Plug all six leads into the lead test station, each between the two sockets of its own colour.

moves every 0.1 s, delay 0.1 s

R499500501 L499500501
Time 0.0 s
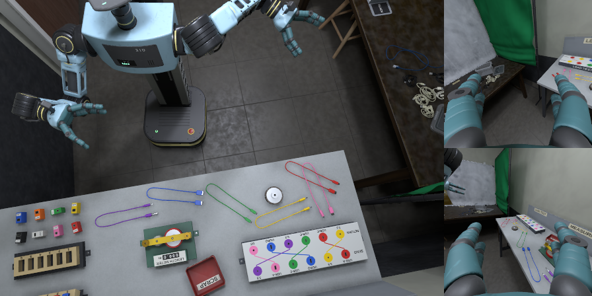C576 R394705318595508471472491405111t519434631i519566631m481566631r481434631e340770366 L573702401581529449443522421112t519566631i519434631m481434631r481566631e484663372

B503500505
B512499518
B525499536
B536498552
L501500495 B543499563
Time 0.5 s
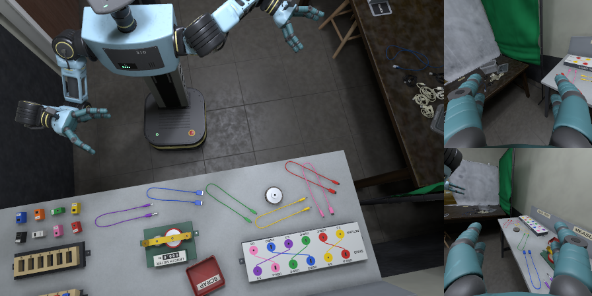C576 R403705309598507480481490402111t519434631i519566631m481566631r481434631e346770351 L574702408585529457450522416112t519566631i519434631m481434631r481566631e488663369

R501501497 B546499568
R501499501 B546499567
B541499561
B533499549
B522499533
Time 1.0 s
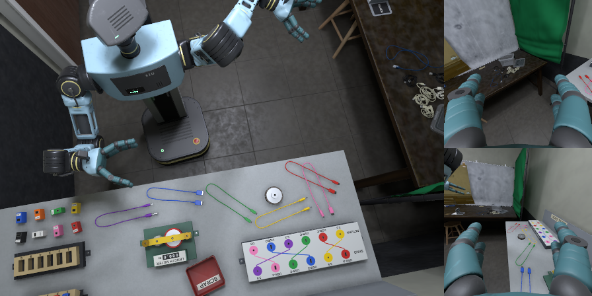C576 R431705286600508502503491400111t519434631i519566631m481566631r481434631e365770315 L576702420593529477470523407112t519566631i519434631m481434631r481566631e500663366

B510499515
hold
hold
hold
hold
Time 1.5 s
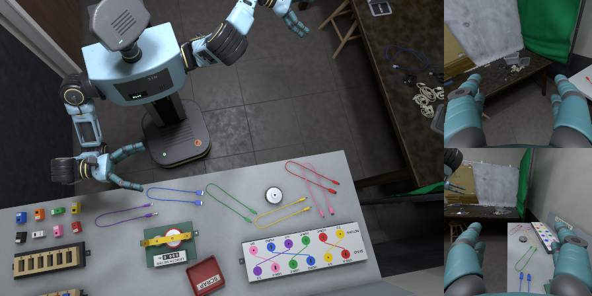C576 R434705286600508505506491401111t519434631i519566631m481566631r481434631e368770311 L575702424593529480473522406112t519566631i519434631m481434631r481566631e501663365

hold
hold
hold
hold
hold
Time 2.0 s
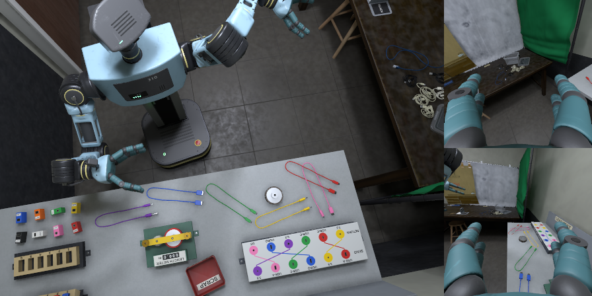C576 R435705285600508505506491401111t519434631i519566631m481566631r481434631e368770311 L575702423593529480473523406112t519566631i519434631m481434631r481566631e501663365

hold
R494511496498499506500t500504500i500496500m500496500r500504500
R488523492496497512500t500512500i500488500m500488500r500512500
R480538485493495520500t500512500
R474550480492494525500t500511500i500489500m500489500r500511500
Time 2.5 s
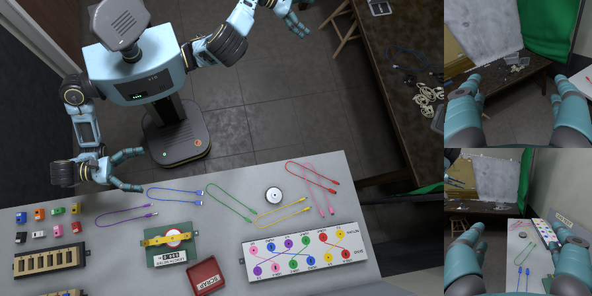C576 R432711283598518507509488401096t519444631i519557632m481557632r481443632e364769310 L575702423593529480473523406112t519566631i519434631m481434631r481566631e501663365

R470558476493494528500t500511499i500490499m500490499r500510499e458487494
R467563474494495529500t500511500i500489500m500489500r500511500e447482497
R466565473495496529500t500511500i500489500m500489500r500511500e445480499
R465566473496497529500t500512500i500488500m500488500r500512500e447477501
R465567473498498528500t500512500i500489500m500489500r500511500e455478503
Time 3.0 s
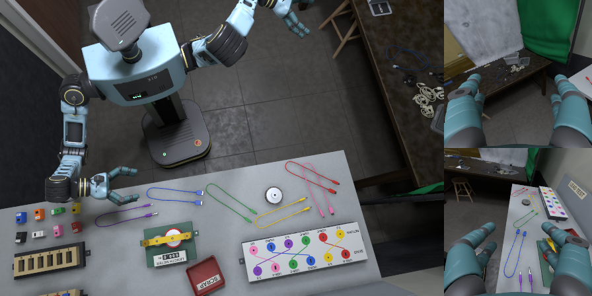C576 R420736272584553511521486403065t519460631i519542631m481542631r481458631e345763309 L575702423593529480473523406112t519566631i519434631m481434631r481566631e501663365

R466568473499499526500t500512500i500489500m500489500r500511500
R467569473500500525500t500512500i500488500m500488500r500512500
R468570474501501524500t500512500i500488500m500488500r500512500
R470568476501502522500t500505500i500488500m500488500r500512500
R474565479502502520500t500504500i500494500m500494500r500506500
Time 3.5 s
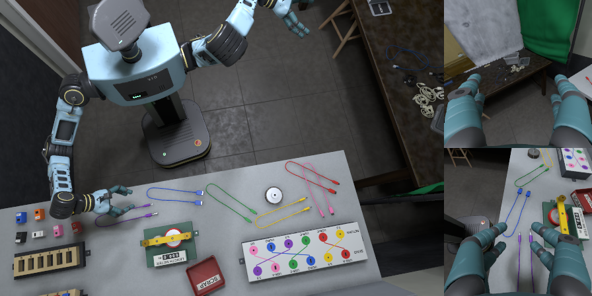C576 R407764261562578512525494403031t519478631i519525631m481525631r481475631e336759311 L575702422593529480473523406112t519566631i519434631m481434631r481566631e501663365

R479556484501502516500t500501500
R485545489501502512500t500507498i500492497m500492497r500508497
R491528494500502508500t500501500i500498500m500498500r500502500
Rt500505498i500491497m500491497r500509497
Rt500498501i500501501m500501501r500499501
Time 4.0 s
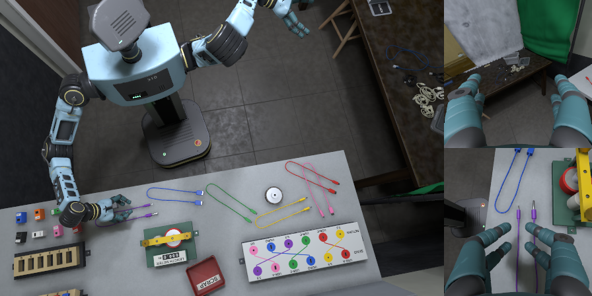C576 R400781256549586512524500403020t519482630i519519630m481519630r481481630e336759311 L575702422593529480473523406112t519566631i519434631m481434631r481566631e501663365

hold
R500500501500500500500
hold
R500500501500500499500
R503503501501500494500
R507507502503500488500
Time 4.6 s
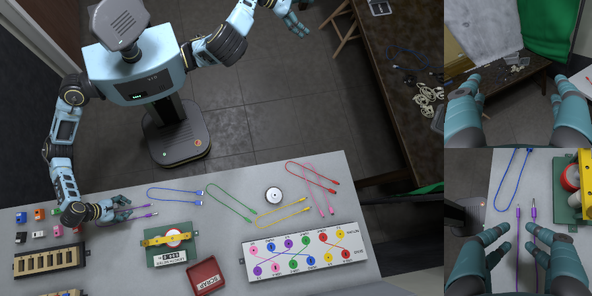C576 R400782256549586512524500403023t519480631i519520631m481520631r481480631e335759312 L575702422593529480473523406112t519566631i519434631m481434631r481566631e501663365

R512512504505501480500
R516516505506501474500
R519519506507501469500
R520522506508501466500
R520523505508501466500
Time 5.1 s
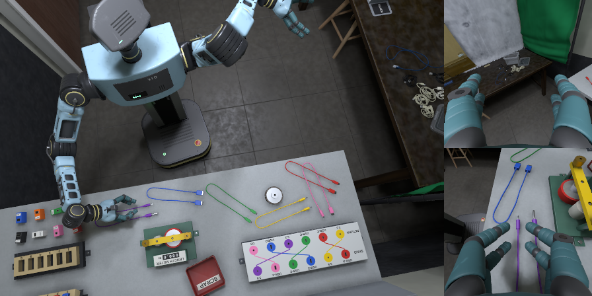C576 R407787258572567517523500403023t519480631i519520631m481520631r481480631e338767318 L575702423593529480473523406112t519566631i519434631m481434631r481566631e501663365

R518524505507502467500
R515522504506502471500
R511521504505501476500
R508520503503501484500
R506519503
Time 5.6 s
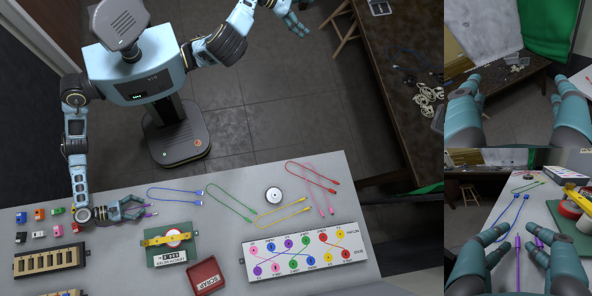C576 R413795259593531521522500402023t519480631i519520631m481520631r481480631e346775323 L575702423593529480473523406112t519566631i519434631m481434631r481566631e501663365

R504513502501500497500
R502507502
hold
hold
R501507501500500501500
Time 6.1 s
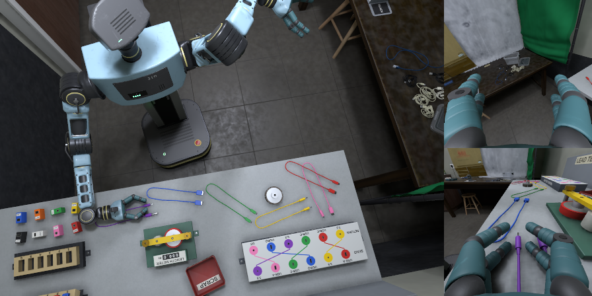C576 R414798260595525521522500402023t519480631i519520631m481520631r481481631e348775322 L575702423593529480473522406112t519566631i519434631m481434631r481566631e501663365

Rr500498501
hold
hold
hold
R501503501t500504500i500496500m500495500r500503501
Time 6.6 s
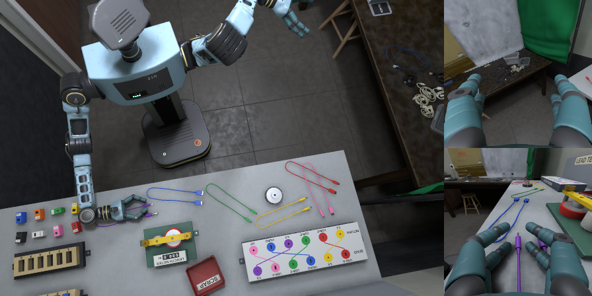C576 R414798260595525521521500402023t519480631i519520631m481520631r481481631e348775323 L575702423593529480473522406112t519566631i519434631m481434631r481566631e501663365

R501499501t500509497i500487496m500488496r500511497
Rt500520491i500471486m500471486r500528487
Rt500528484i500461473m500459473r500541473
R500501500t500518491i500474484m500471483r500530482
R499502501t500491505i500512506m500507504r500494503
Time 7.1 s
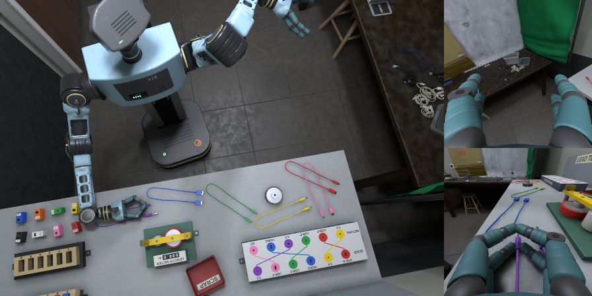C576 R415798260594526521522500402000t519493626i519503625m481510628r481489628e348775323 L575702422593529480473523406112t519566631i519434631m481434631r481566631e501663365

R499503501t500491505m500508505r500493504
Rm500509504r500493503
Rm500507503r500493503
Rm500507502r500493502
Rr500492502
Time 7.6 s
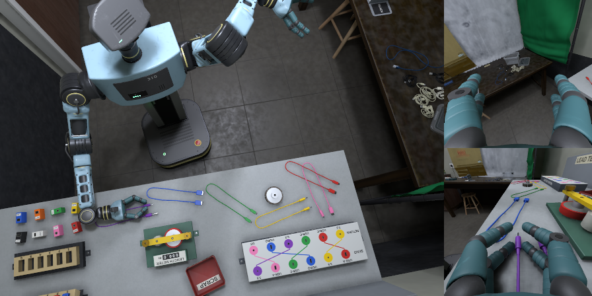C576 R414797260595525521521500402014t519485631i519515631m481514631r481487631e348775323 L575702423593529480473522406112t519566631i519434631m481434631r481566631e501663365

Rm500507502r500492502
Rm500507502
Rt500505500i500495500m500498501r500501502
Rm500495500r500503501
Rt500505500i500495500m500494500r500504500
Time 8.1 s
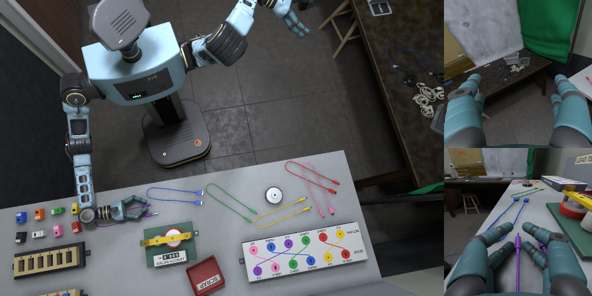C576 R414797260595525521521500402008t519488631i519512631m481515632r481486632e348775323 L575702423593529480473523406112t519566631i519434631m481434631r481566631e501663365

Rt500506500i500495500m500493499r500507499
Rt500505500i500495500m500492499r500507499
Rt500505500i500495500m500492499r500507499
Rt500503498i500494497m500491496r500508496
Rt500513492i500479488m500475486r500524487
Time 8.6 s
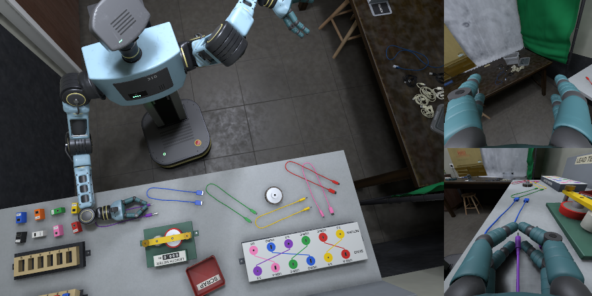C576 R414797260595525521521500402000t519494631i519507632m481512633r481488632e348775323 L575702423593529480473522406112t519566631i519434631m481434631r481566631e501663365

Rt500508495i500486492m500482491r500517492
Rt500501499i500497498m500493496r500506497
Rt500500499i500499499m500494497r500506498
Rt500500499
Rt500501500
Rt500494502i500511501m500492497r500510496
Rt500487501i500512501m500485493r500516492
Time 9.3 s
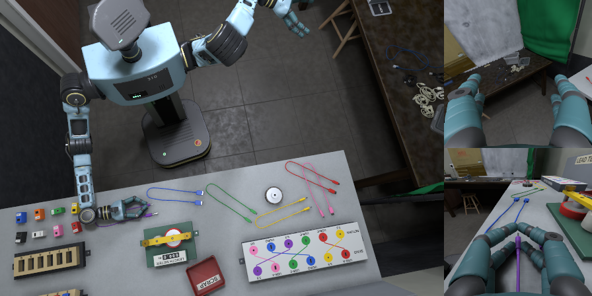C576 R415797260595525521522500402000t519492631i519508630m481511631r481489631e348775323 L575702423593529480473522406112t519566631i519434631m481434631r481566631e501663365

Ri500512501
hold
Rt500498500
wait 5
R499499501
R499495501
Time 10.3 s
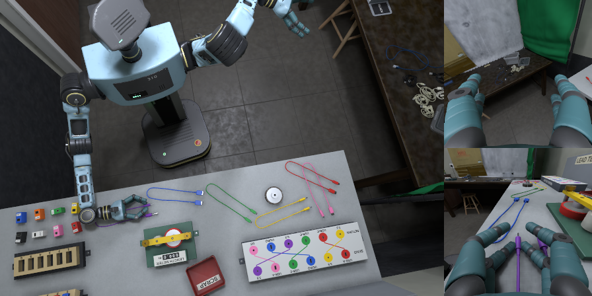C576 R415797260595525521521500402023t519481631i519520631m481511631r481490631e348775323 L575702423593529480473522406112t519566631i519434631m481434631r481566631e501663365

R499488500
R499479500
R499467501500499501500
R498456501500499502500
R495442500500499503500
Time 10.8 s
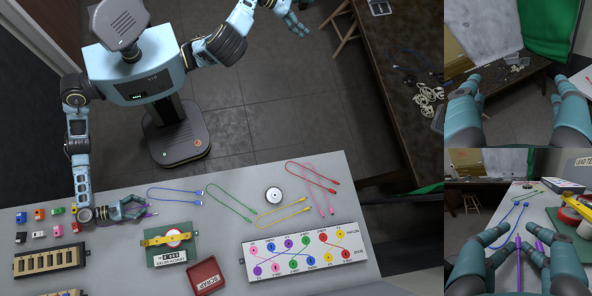C576 R414789260594527521522500402023t519481631i519520631m481511631r481490631e346774323 L575702423593529480473523406112t519566631i519434631m481434631r481566631e501663365

R492430499500500503500
R489422499500501504500
R488419499500501504500
R486418499500502504500
R486418499500502504500
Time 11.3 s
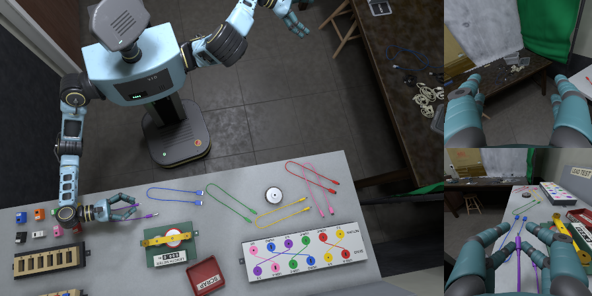C576 R410760259592532520521502402023t519481631i519520631m481511631r481490631e340768317 L575702423593529480473523406112t519566631i519434631m481434631r481566631e501663365

R486417499499503504500
R487418499499504504500
R488417500499505504500
R491417501499506504500
R494417502499507504500
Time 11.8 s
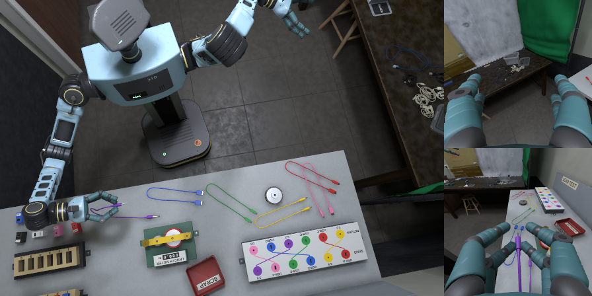C576 R406727258591539515515502401023t519481631i519520631m481511631r481490631e338754306 L575702422594529480473523406112t519566631i519434631m481434631r481566631e501663365

R499417503499507503500
R505417504499508503500
R511418506499509502500
R520420509499511502500
R528423511499512501500
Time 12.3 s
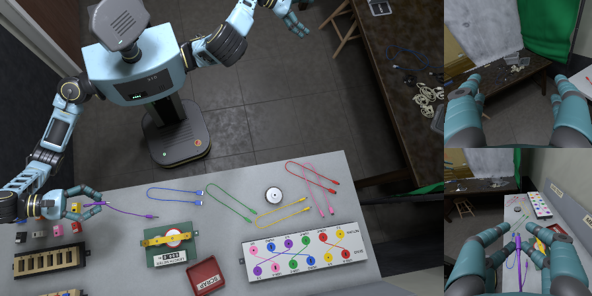C576 R408696258590544504504501400023t519481631i519520631m481511631r481490631e341734296 L575702422594529480473523406112t519566631i519434631m481434631r481566631e501663365

R539428514499512500500
R547435516499512499500
R553445517499511498500
R555454517499510498500
R550465516499509498500
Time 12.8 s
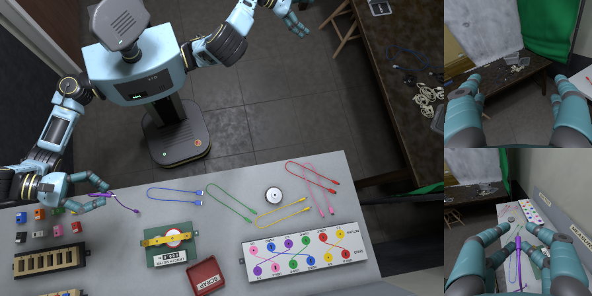C576 R426671263589544490489501401023t519481631i519520631m481511631r481490631e353716290 L575702423594529480473523406112t519566631i519434631m481434631r481566631e501663365

R541475513499507498500
R526485509
R513493505
hold
hold
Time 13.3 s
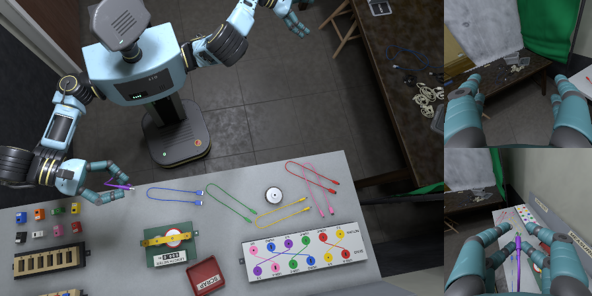C576 R437664266589543484482500402023t519481631i519520631m481511631r481490631e360710290 L575702423593529480473523406112t519566631i519434631m481434631r481566631e501663365

hold
hold
hold
hold
R499499502
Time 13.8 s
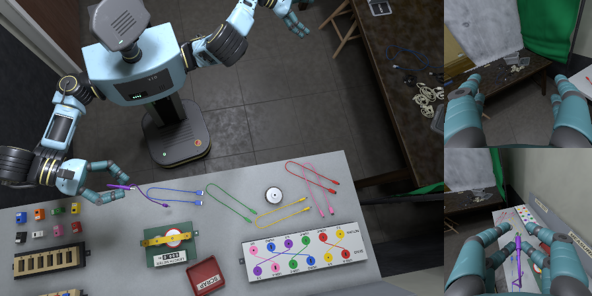C576 R437664266589542484483500402023t519481631i519520631m481511631r481490631e360710290 L575702423593529480473523406112t519566631i519434631m481434631r481566631e501663365

hold
hold
hold
hold
hold
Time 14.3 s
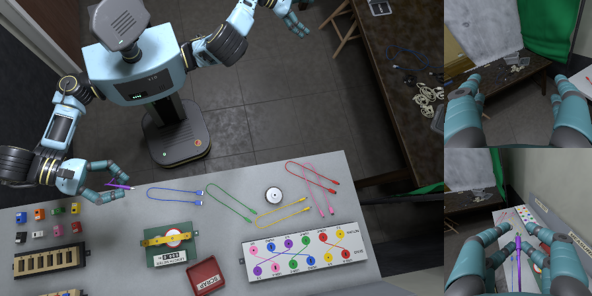C576 R437664267589542484483500402023t519481631i519520631m481511631r481490631e360710290 L575702423593529480473523406112t519566631i519434631m481434631r481566631e501663365

hold
hold
hold
hold
hold
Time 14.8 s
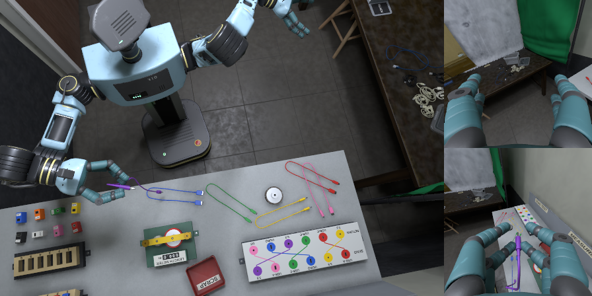C576 R437664267589542484483500402023t519481631i519520631m481511631r481490631e360710290 L575702423593529480473523406112t519566631i519434631m481434631r481566631e501663365

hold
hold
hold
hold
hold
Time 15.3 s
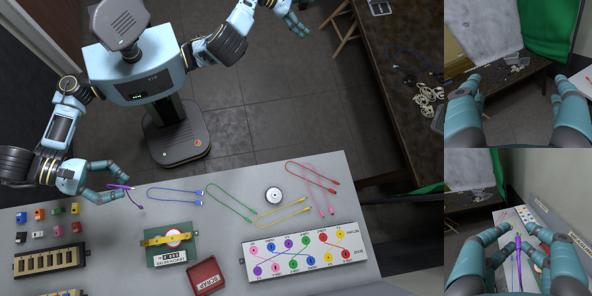C576 R437664267589542484483500402023t519481631i519520631m481511631r481490631e360710290 L575702423593529480473523406112t519566631i519434631m481434631r481566631e501663365

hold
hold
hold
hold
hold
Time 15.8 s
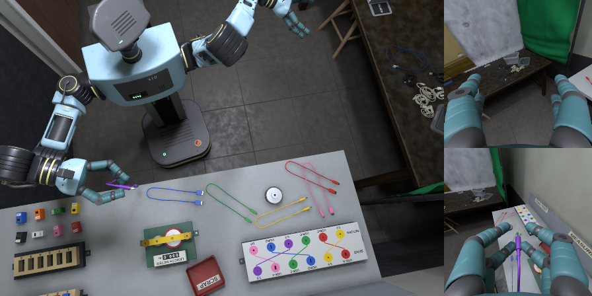C576 R437664267589542484483500402023t519481631i519520631m481511631r481490631e360710290 L575702423593529480473523406112t519566631i519434631m481434631r481566631e501663365

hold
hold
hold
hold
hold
